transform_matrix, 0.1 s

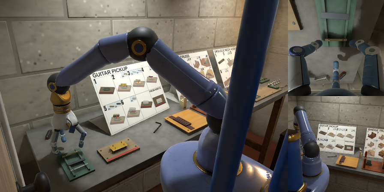R 444 398 44, 0 0 -100, 45 89 0, 79, tips 0 -48 146, 41 24 147, -41 24 146. Base. Camera -268 526 529, 77 -52 -38, -55 -83 2
matrix: -0.893 0.449 -0.003 0.444 0.449 0.893 0.005 0.398 0.005 0.003 -1.000 0.044; gripper: 0.079; thumb: 0.000 -0.048 0.146; index: 0.041 0.024 0.147; middle: -0.041 0.024 0.146
base: 0.000 0.000 0.000

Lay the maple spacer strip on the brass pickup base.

matrix: -0.893 0.449 -0.003 0.441 0.449 0.893 0.005 0.399 0.005 0.003 -1.000 0.034; gripper: 0.080; thumb: 0.000 -0.048 0.147; index: 0.042 0.024 0.147
